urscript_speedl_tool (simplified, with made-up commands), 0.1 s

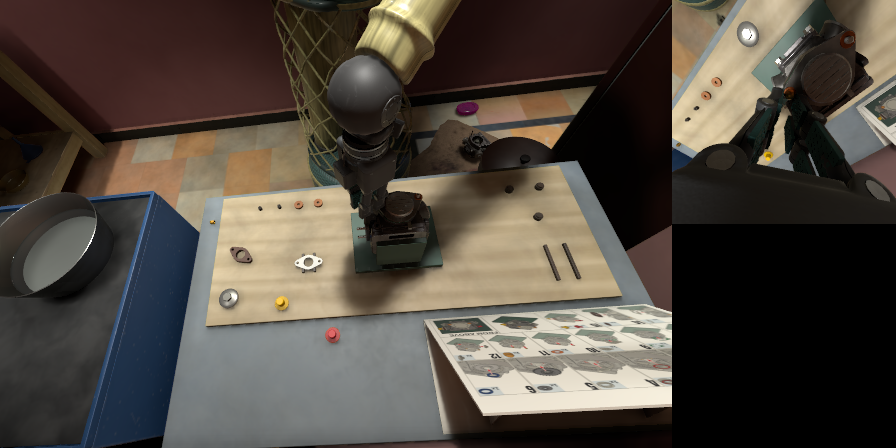R 6 489 311, 0 100 0, 53 0 -85, 14. Camera 670, -9 87 48, 99 10 0

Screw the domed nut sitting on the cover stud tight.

speedl(in_tool([-0.001, 0.004, 0.003, 0.01, 0.01, -0.04]), a=5)
rq_move(237)
